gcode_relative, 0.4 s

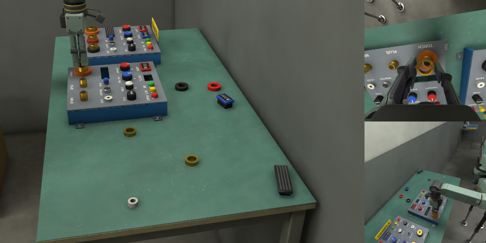R 595 270 107, 0 -1 -100, 44 90 -1, 40. Base. Camera 220 -1000 664, 43 74 -52, 87 -50 1

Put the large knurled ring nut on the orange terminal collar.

G91 G1 X-0.9 Y3.5 Z-6.1 A0.3 B-0.3 C2.3 S30.5
